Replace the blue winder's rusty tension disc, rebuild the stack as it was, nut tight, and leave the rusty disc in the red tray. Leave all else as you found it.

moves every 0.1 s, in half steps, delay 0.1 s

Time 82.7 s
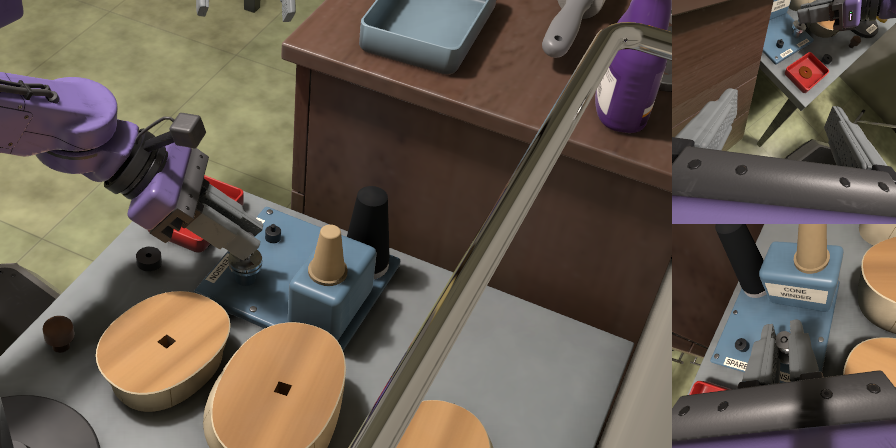C543 R488694446579562494492500400016e386615410 L482672522508556418403486481094e419673619

hold
hold
hold
hold
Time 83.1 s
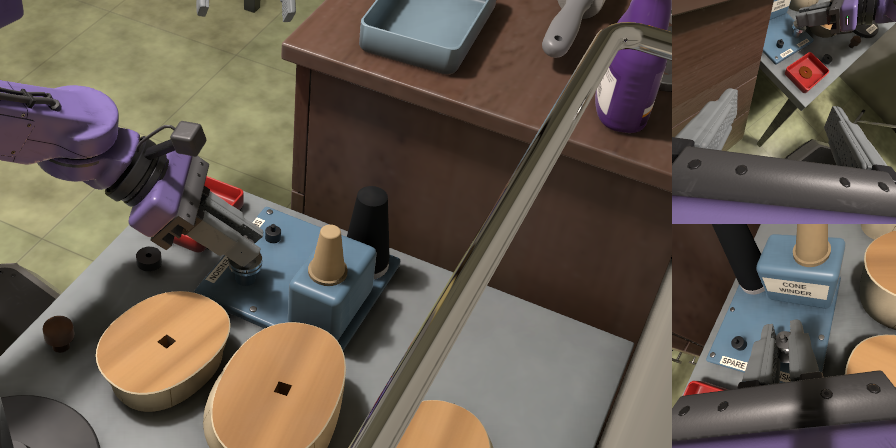C543 R488695446579562494492500400016e386616410 L482672522508556418403486481094e419673619

R498500499500500500524
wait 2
R500500500
R497496501
R490488502
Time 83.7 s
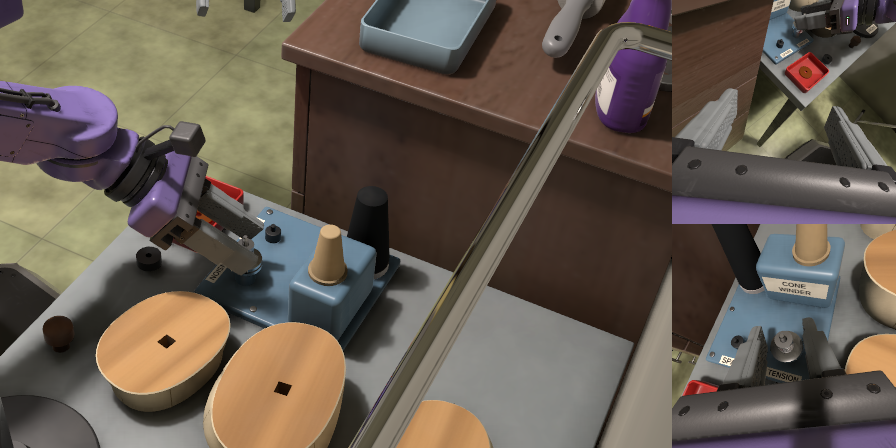C543 R487695446579562494492500400040e386616409 L482672522508556418403486481094e419673619

R479476504e485470500
R463460503499500502500e475454502
R454460506501500512500e469442506
R448472508502500525500e472434518
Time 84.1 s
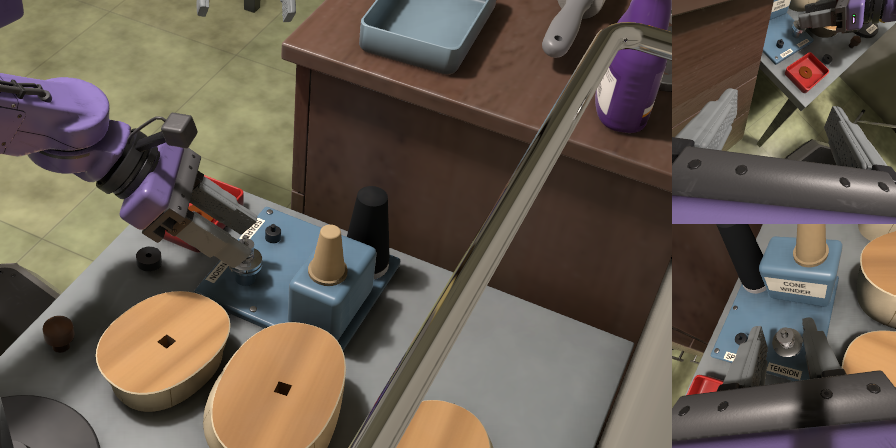C543 R484691447578562494492500400040e382610409 L482672522508556418403486481094e419673619

R449492510503500537500
R456508511503500543500
R459516513504500545500
R462520512504500545500
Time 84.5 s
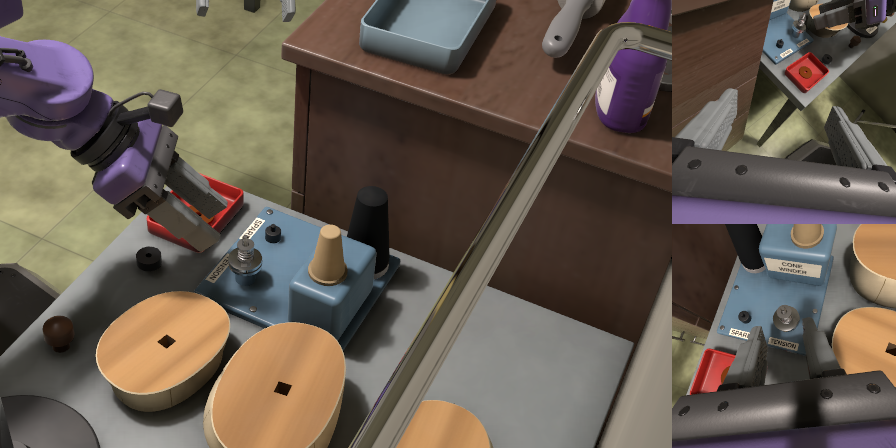C543 R476690448565576494492500400040e381601415 L482672522508556418403486481094e419673619

R462520512506500546500
R461520513506500546500
R461520513506500546500
R461522513506500546500
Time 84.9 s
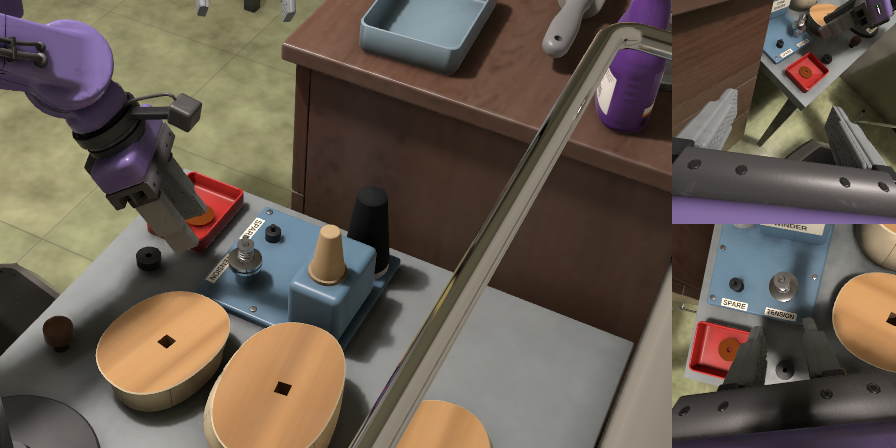C543 R469693450541591496492500400040e383601416 L482672522508556418403486481094e419673619

R461522513504500545500
R461522513504500545500
R461528513504500545500
R464536512505500544500
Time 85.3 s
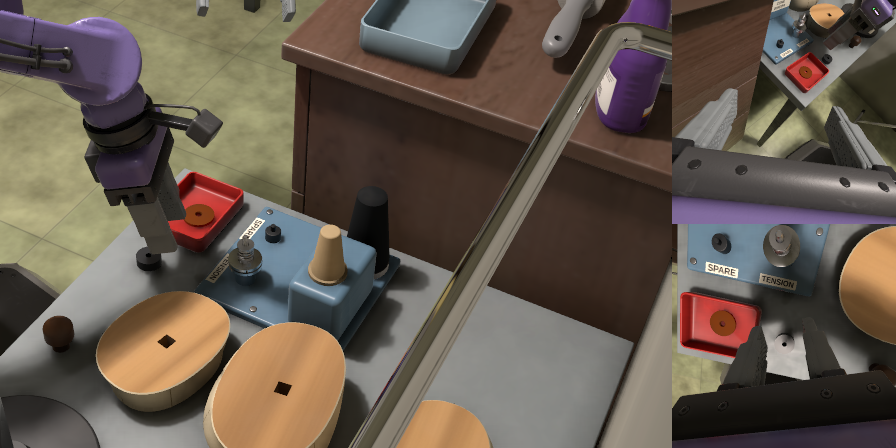C543 R463697452520598498491500400040e387605418 L482672522508556418403486481094e419673619

R470544509504500535500
R481542504503500523500
R488530501
R495516502
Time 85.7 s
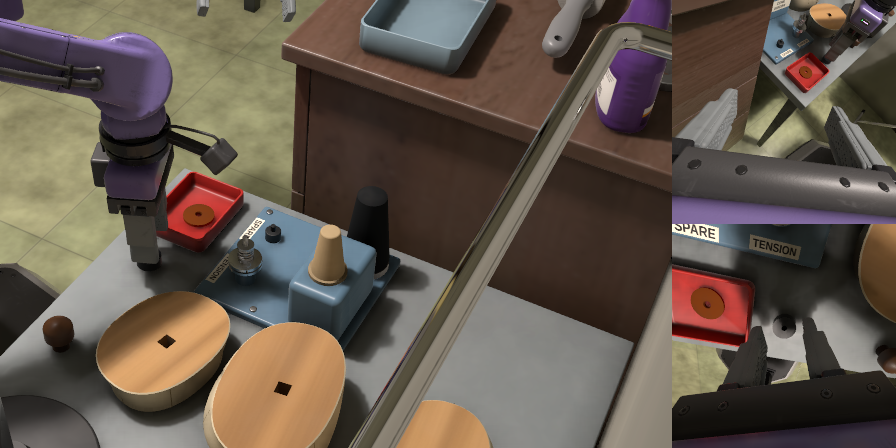C543 R459704453500600500491500400040e392610420 L482672522508556418403486481094e419673619

R497506501
R500502500
hold
hold
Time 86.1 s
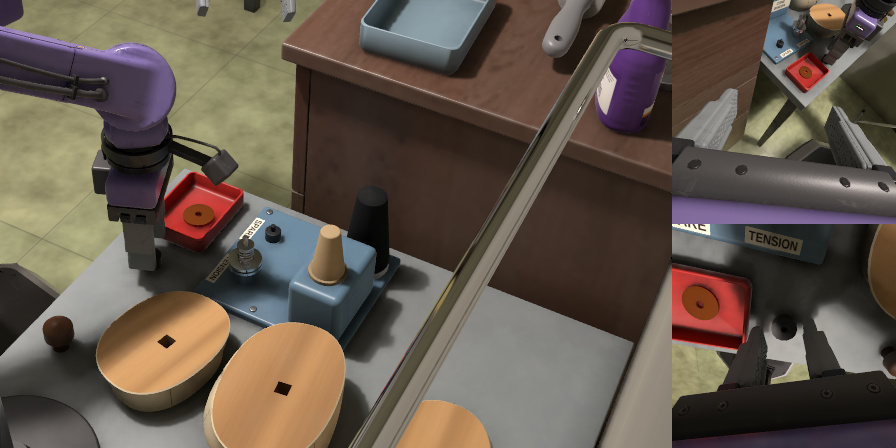C543 R458705453500600500492500400040e392610420 L482672522508556418403486481094e419673619

R500510500
R500520500
R500528500
R501526498
R501518498
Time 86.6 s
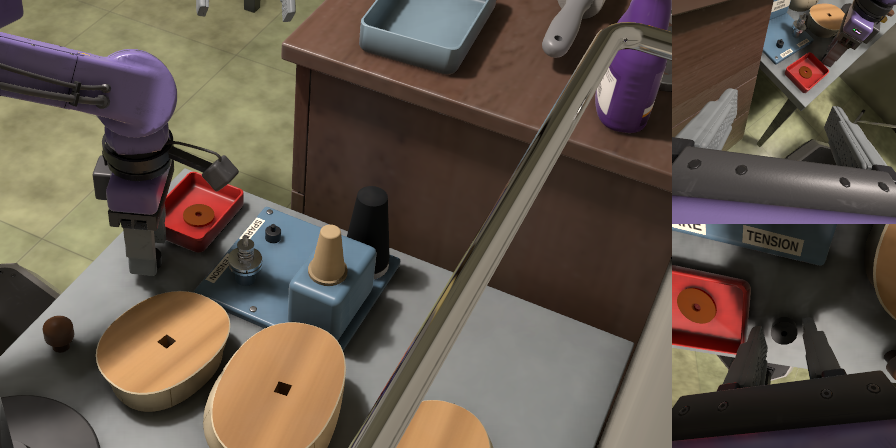C543 R458708453500600500492500400040e393612420 L482672522508556418403486481094e419673619

hold
hold
hold
R500500500500500500460
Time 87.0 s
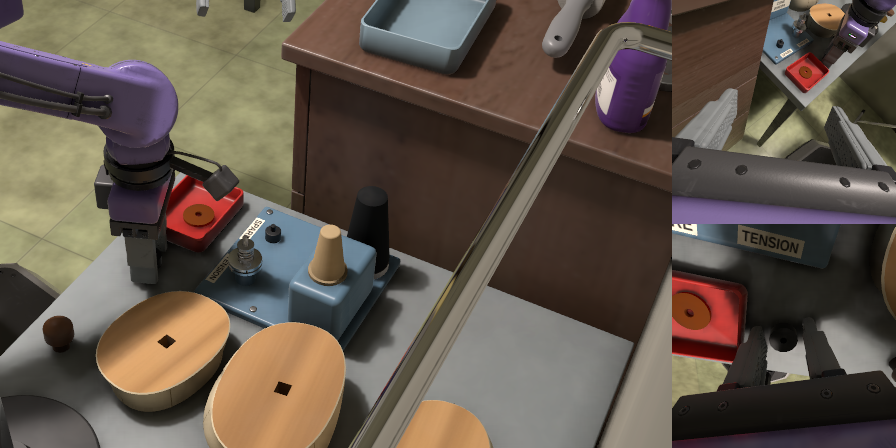C543 R458709453500600500491500400040e393613420 L482672522508556418403486481094e419673619

hold
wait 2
R500498500
R500490500
R500476500e496482505
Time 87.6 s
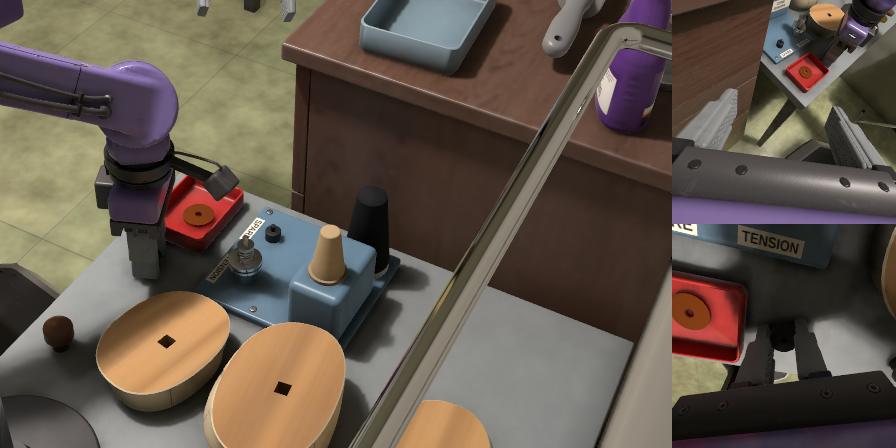C543 R459709453500600500491500400025e393613420 L482672522508556418403486481094e419673619

R500452500
R500430500
R503406499
R510394498500502500500
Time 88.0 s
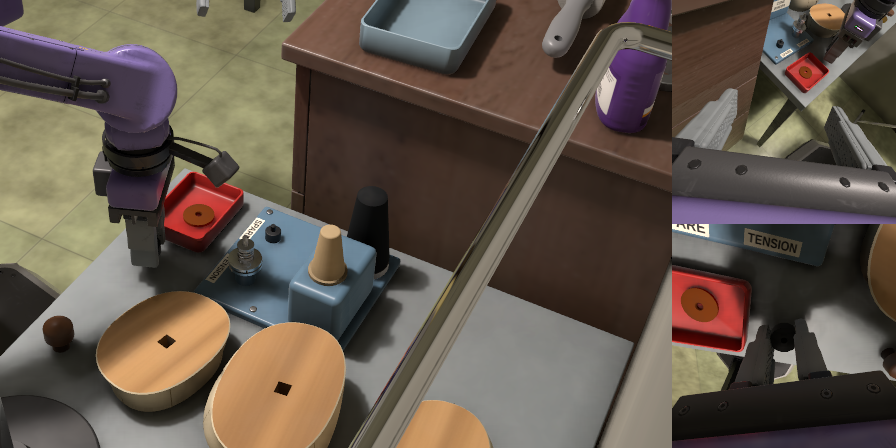C543 R459702453500600500491500400025e391607420 L482672522508556418403486481094e419672619

R539404491500506500500
R570428481499514502500
R599460474499518502500
R611484471500522500500
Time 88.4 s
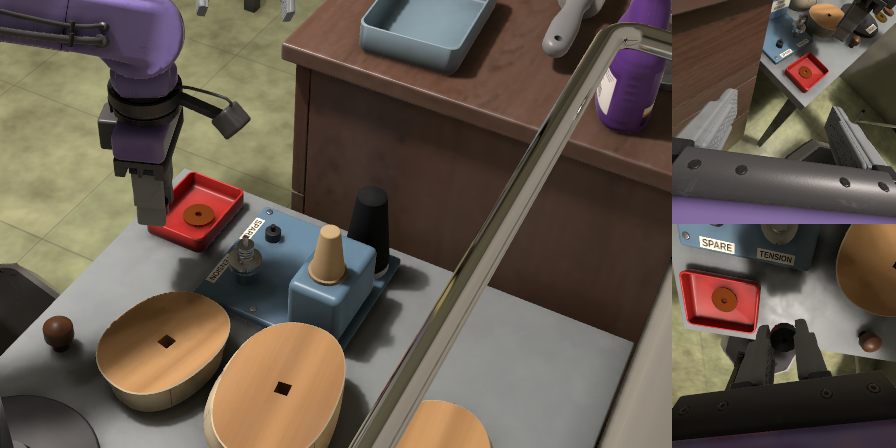C543 R465687451500600500487500401025e392606425 L481672522508556418403486481094e419672619

R609500472501520498500
R595512474499518497500
R565520483
R535526489
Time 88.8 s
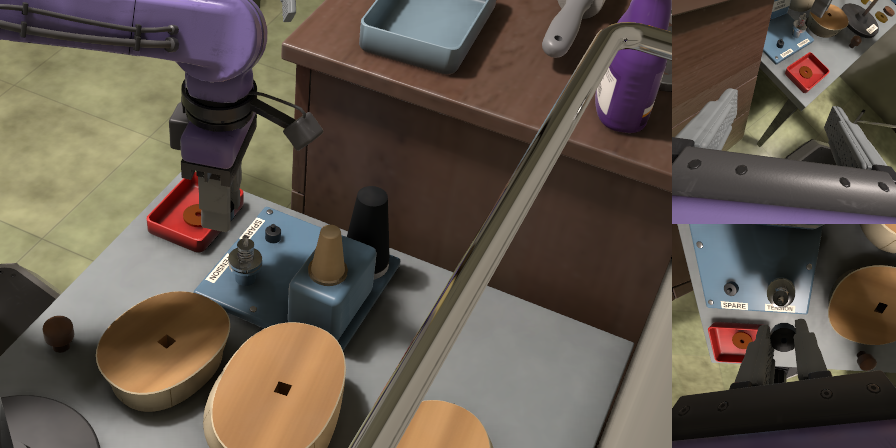C543 R484687447499600500475500403025e402617434 L482672522508556418403486481094e419672619

R513522495
hold
hold
R500500500
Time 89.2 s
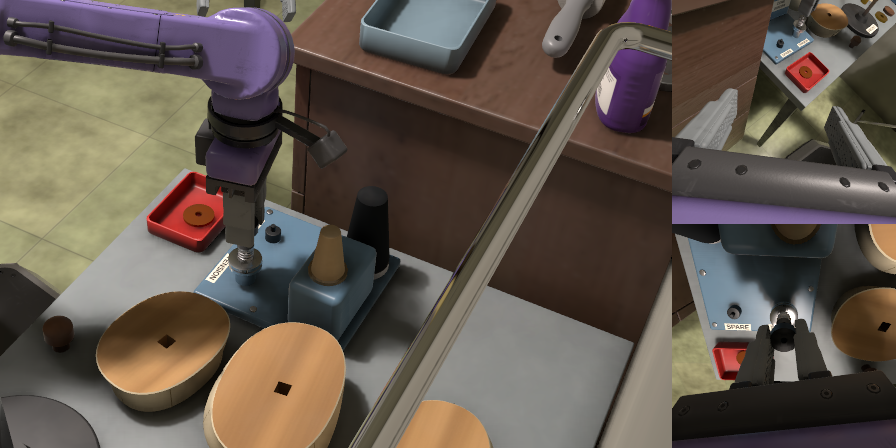C543 R485690446500600500475500403025e403619435 L482672522508556418403486481094e419672619

hold
hold
R500502500500486500500
R500506500500470500500
R500508500502456501500
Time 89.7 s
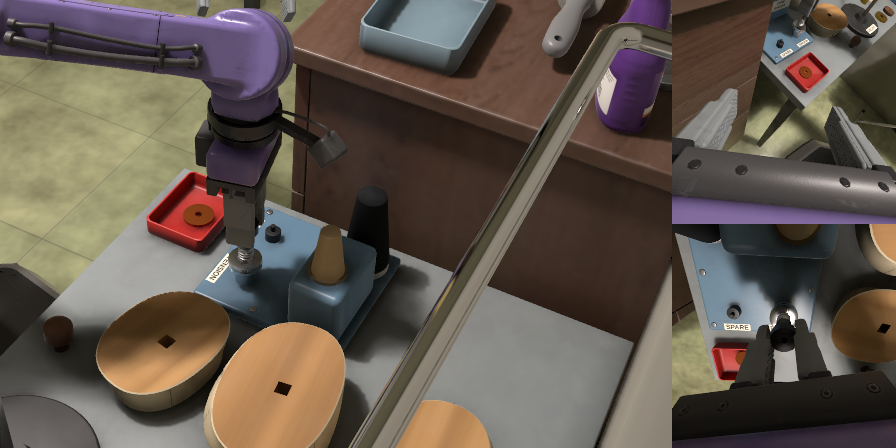C543 R485690446500600500481500402025e404619435 L482672522508556418403486481094e419672619

R500508500502450501500
R500506500500450500500
R500506500500450500500
R500504500500452500500
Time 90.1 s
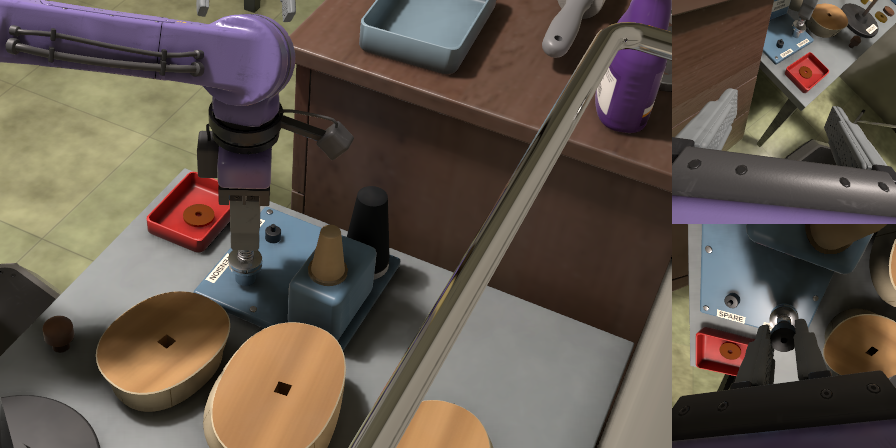C543 R485691446500600500512500401025e404621435 L482672522508556418403486481094e419672619

R500506500500454500500
R500508500500468500500
R500510500
R500508500
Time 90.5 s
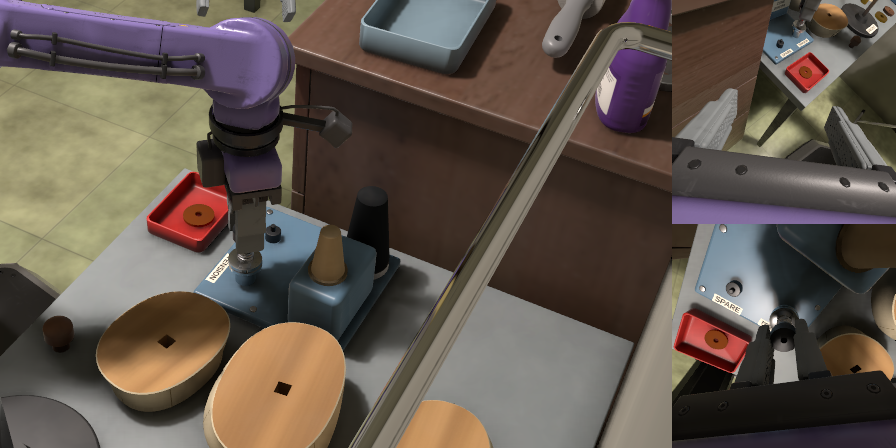C543 R485692446500600500529500404025e404622435 L482672522508556418403486481094e419672619

hold
hold
R500502500500546500500e500496504
R500502500500590500500
R500502500500630500500
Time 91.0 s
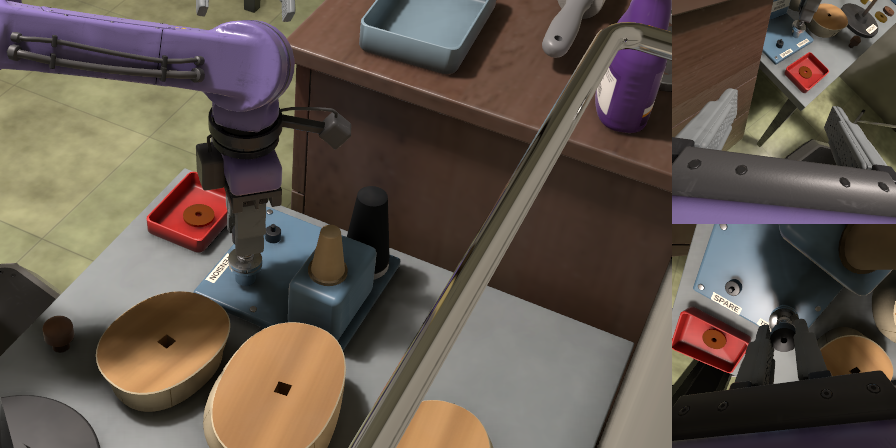C543 R485692446500600500520500402025e404621435 L482672522508556418403486481094e419673619

R500502500500642500500
R500502500500644500500
R500502500500644500500e500490509
R500502500500644500500
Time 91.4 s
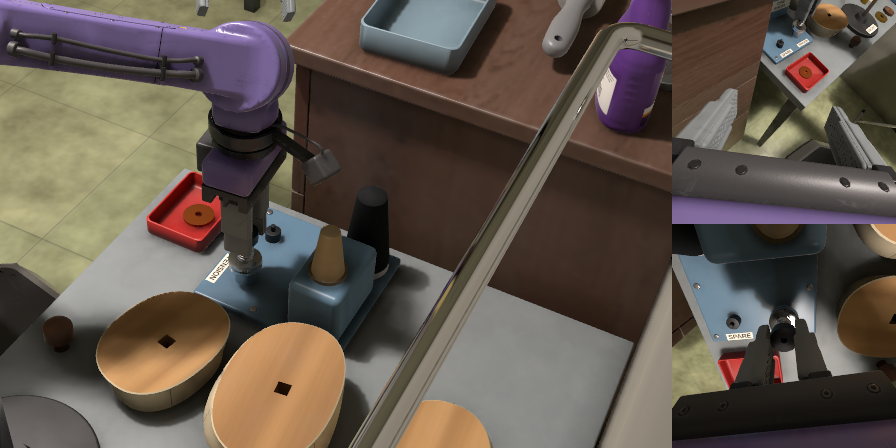C543 R485692446500600500445500417025e404620435 L482672522508556418403486481094e419673619

R500502500500646500500
R500502500500646500500
R500502500500646500500
R500502500500644500500
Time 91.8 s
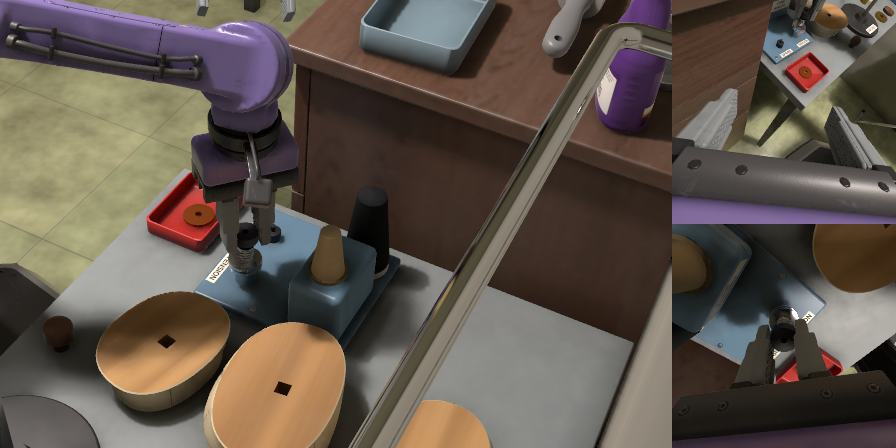C543 R485692446500600500401500484025e404619437 L482672522508556418403486481094e419673619

R500502500500644500500
R500500500500644500500
R500500500500644500500
R500500500500646500500e502490514
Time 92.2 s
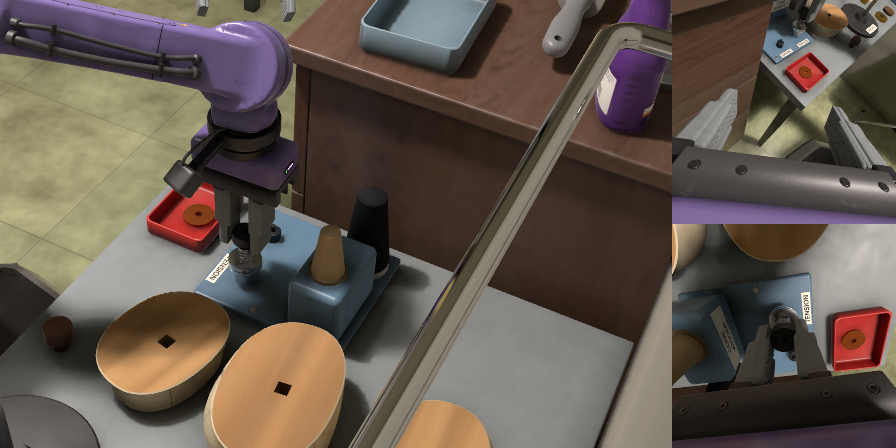C543 R485693446500600500420500560025e404618438 L482672523508556418403486481094e419673619

R500500500500638500500
R500500500500600500500
hold
hold
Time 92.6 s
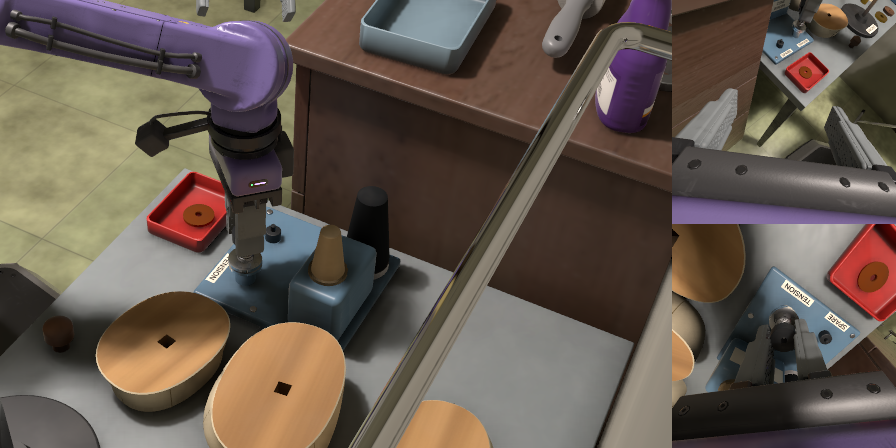C543 R485693446500600500481500598025e404617439 L482672522508556418403486481094e419673619

R500500500500504500500
hold
hold
R500500500500494500512
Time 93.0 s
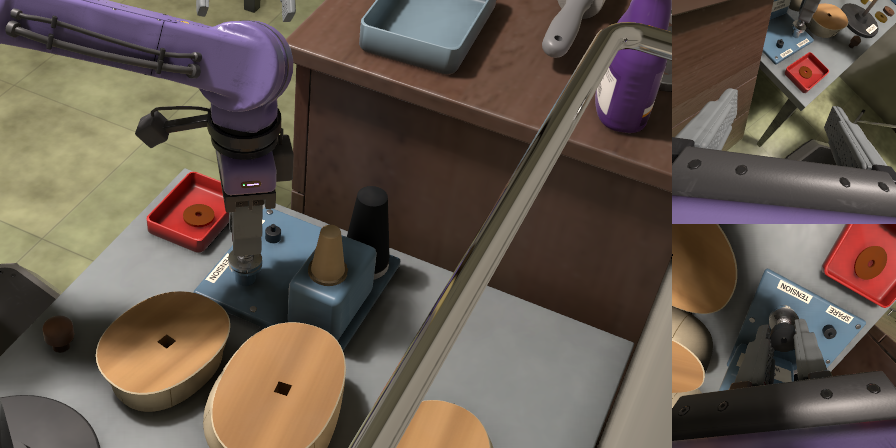C543 R485693446500600500482500598025e404617439 L482672522508556418403486481094e419673619

R500500500500480500500
R500500500500440500500
R500500500500400500500
R500500500500370500500
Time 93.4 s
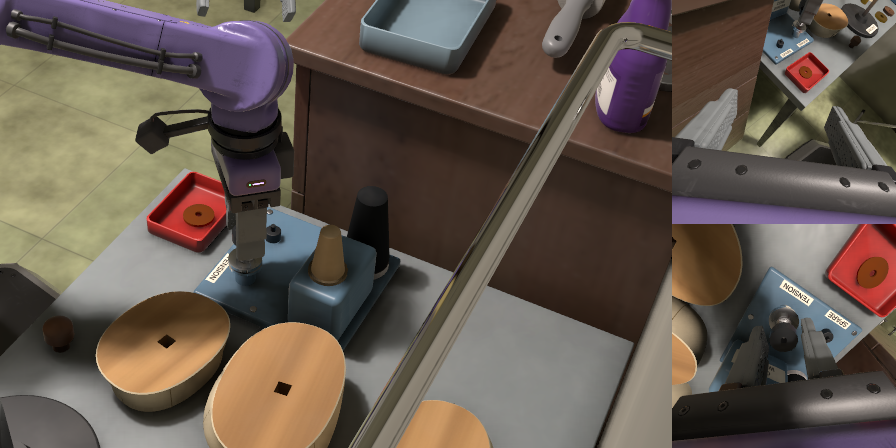C543 R485693447500600500458500591037e404617439 L482672523508556418403486481094e419673619

R500500500500358500500
R500500500500354500500
R500500500500352500500
R500500500500350500500e501504498
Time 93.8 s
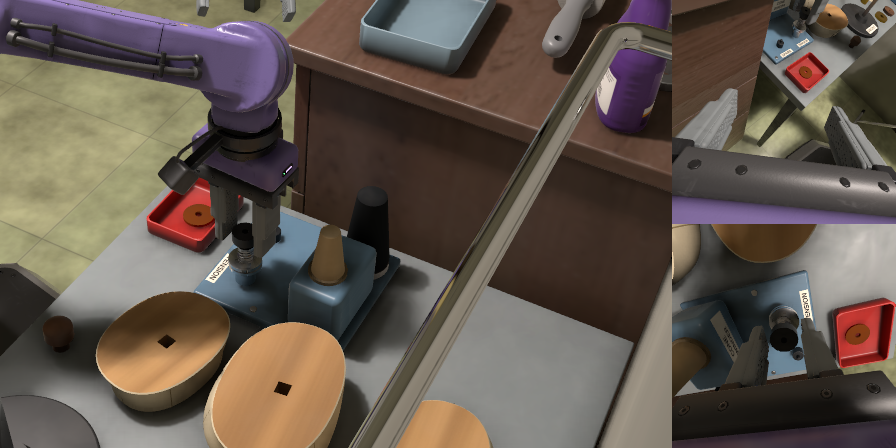C543 R485693447500600500402500522037e404619437 L482672522508556418403486481094e419673619

R500500500500352500500
R500500500500352500500
R500500500500352500500
R498500499500352500500
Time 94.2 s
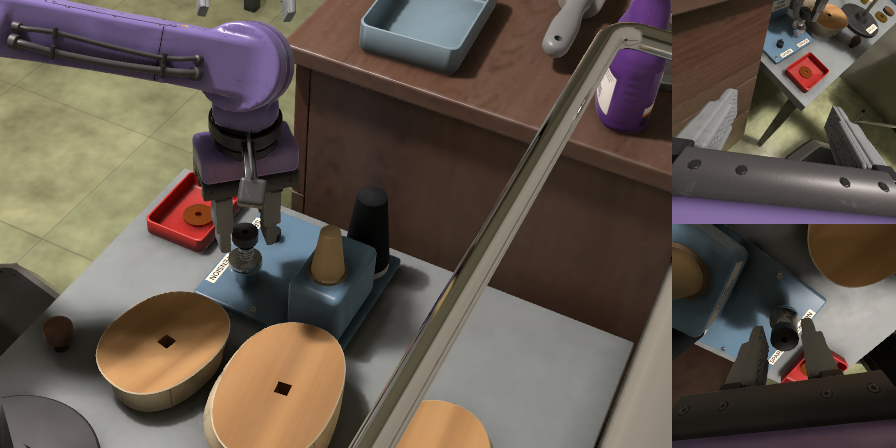C543 R485693447500600500413500451037e404620436 L482672523508556418403486481094e419673619

R499500497500352500500
R500500500500352500500
R500500500500352500500
R500500500500352500500
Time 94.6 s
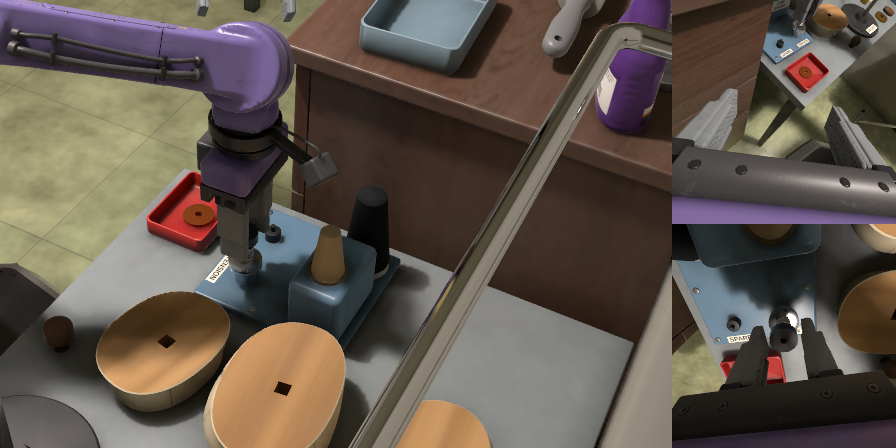C543 R485693447500600500488500401037e404621435 L482672522508556418403486481094e419673619

R500500500500352500500
R500500500501352498500
R500500500500352500500e499502497
R500500500500352500500
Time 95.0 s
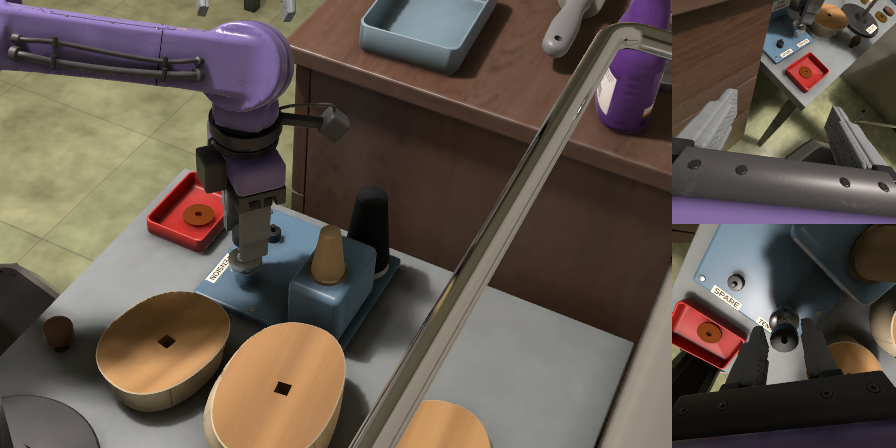C543 R485693446500600500566500425037e404622434 L482672522508556418403486481094e419673619

R500500500500352500500
R500500500502352501500
R500500500502352501500
R498500499500352500500
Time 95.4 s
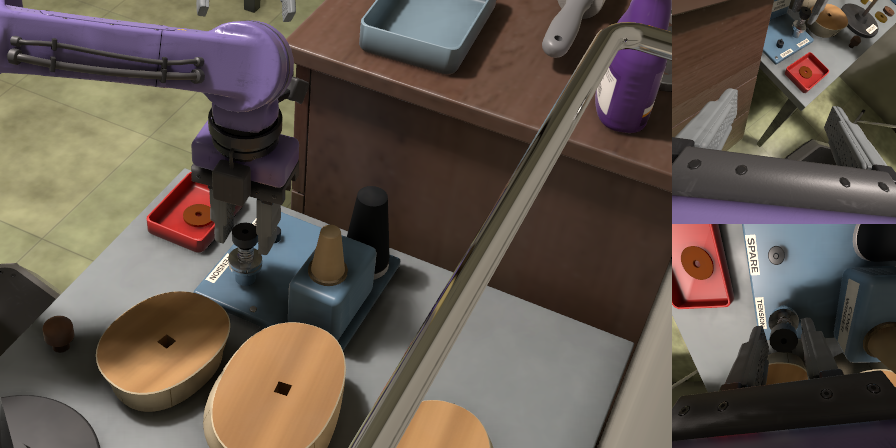C543 R485693446500600500599500488037e404623434 L482672522508556418403486481094e419673619

R500498500500352500500
R500498500500352500500e499498502
R500500500500358500500
R500500500500398500500
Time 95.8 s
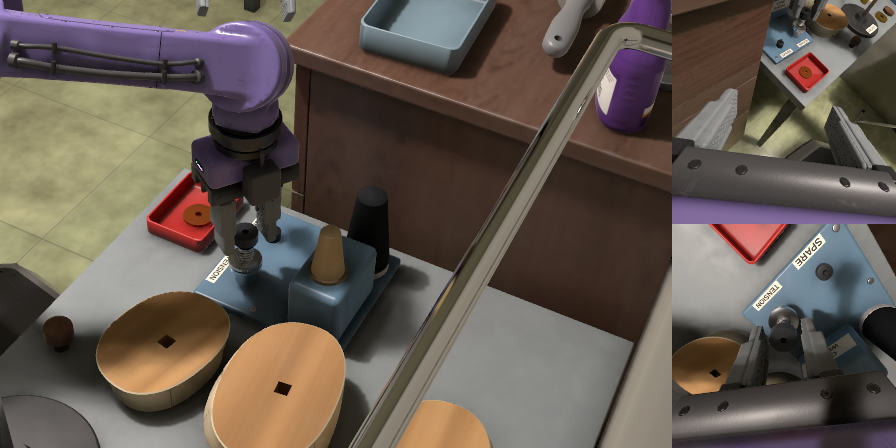C543 R485693446500600500576500565037e404623433 L482672522508556418403486481094e419673619

R500500500500442500500
hold
hold
hold
